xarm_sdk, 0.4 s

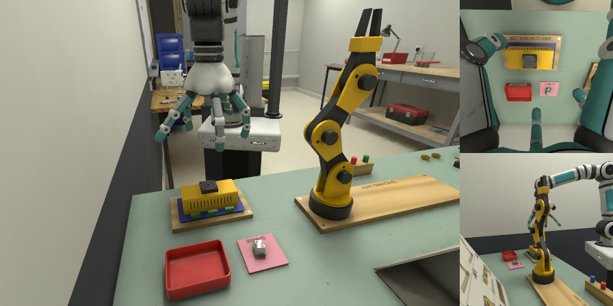R 503 36 1002, 0 0 -100, 49 87 0, 129, tips 0 -74 147, 112 -37 129, 42 58 147, -42 58 147, -112 -37 129. Base. Camera 983 153 1188, -89 -14 -44, -15 99 -1
arm.set_servo_cartesian([502.7, 35.7, 1001.7, -179.7, -0.1, 150.6])
arm.set_gripper_position(694)
arm.move_thumb(0.0, -73.6, 147.0)
arm.move_index(112.4, -37.0, 128.9)
arm.move_middle(42.3, 58.4, 147.0)
arm.move_ring(-42.3, 58.4, 147.0)
arm.move_little(-112.4, -37.0, 128.9)
base.move(0.0, 0.0, 0.0)

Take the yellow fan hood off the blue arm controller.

arm.set_servo_cartesian([528.1, 32.1, 950.7, -179.9, 0.1, 121.4])
arm.set_gripper_position(543)
arm.move_thumb(0.0, -63.3, 147.0)
arm.move_index(112.4, -37.1, 128.8)
arm.move_middle(31.7, 44.0, 147.0)
arm.move_ring(-31.7, 44.0, 147.0)
arm.move_little(-112.4, -37.1, 128.8)
base.move(0.1, 0.0, 0.0)
